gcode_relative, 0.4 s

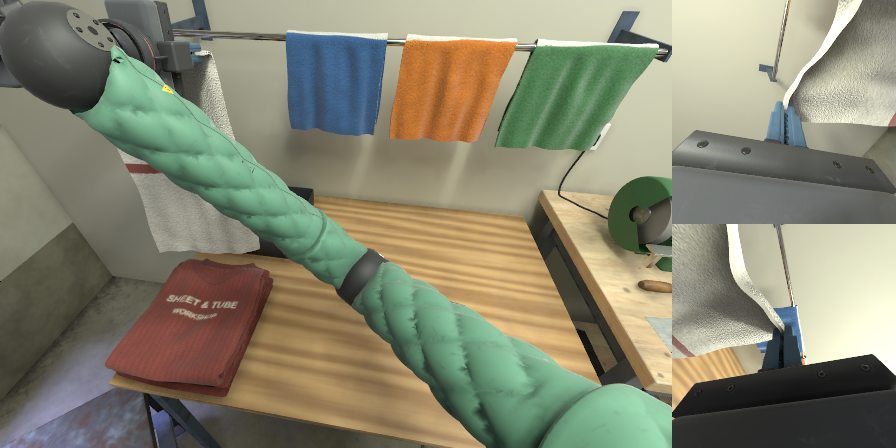R 657 226 1395, 97 -14 -18, 18 -3 98, 3. L 679 418 1405, 96 -14 -23, -22 3 -97, 3. Base. Head 0 41. Camera 144 10 1508, 75 0 -66, 0 -100 1

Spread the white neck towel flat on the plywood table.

T1 G91 G1 X28.2 Y-38.0 Z-5.6 A-0.1 B0.5 C0.0 S0.0
T2 G91 G1 X33.9 Y-40.2 Z-12.4 A0.0 B-1.6 C-0.1 S0.3
